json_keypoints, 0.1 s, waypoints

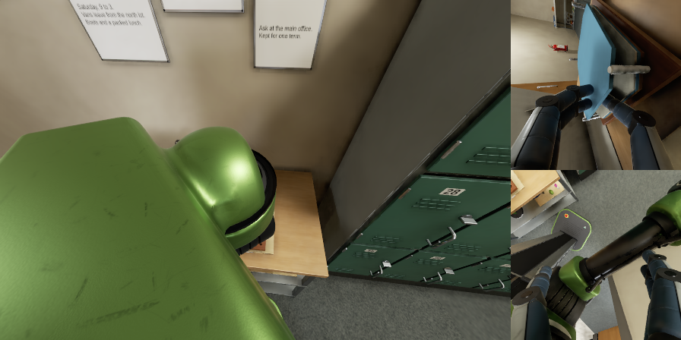R 235 -243 1355, 1 0 -100, 60 -80 1, 126, tips 0 -75 146, 12 74 147, -12 74 147. L -163 845 864, -91 3 -41, 41 -2 -91, 7, tips 0 13 146, 12 -12 145, -12 -12 145. Base. Head 66 46. Camera 65 76 1555, 28 63 -72, 91 -41 0
{"right": {"points": [234.0, -243.0, 1475.2, 191.7, -184.8, 1354.6, 278.9, -302.0, 1355.9], "thumb": [0.0, -74.9, 145.6], "index": [11.5, 73.6, 146.7], "middle": [-11.5, 73.6, 146.7]}, "left": {"points": [-53.1, 841.3, 912.6, -157.0, 844.5, 851.3, -168.1, 845.1, 876.2], "thumb": [0.0, 12.7, 145.8], "index": [11.5, -11.5, 145.0], "middle": [-11.5, -11.9, 145.2]}, "base": [0.0, 0.0, 0.000], "head": [1.152, 0.801]}

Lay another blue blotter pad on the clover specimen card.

{"right": {"points": [234.1, -243.2, 1475.2, 191.9, -184.8, 1354.6, 279.1, -302.0, 1355.8]}, "left": {"points": [-44.2, 833.8, 914.8, -141.7, 837.0, 838.9, -165.7, 838.3, 892.8], "thumb": [0.0, 32.1, 144.8], "index": [11.5, -26.2, 146.0], "middle": [-11.5, -26.7, 146.2]}, "base": [-0.2, 0.1, 0.000], "head": [1.147, 0.800]}
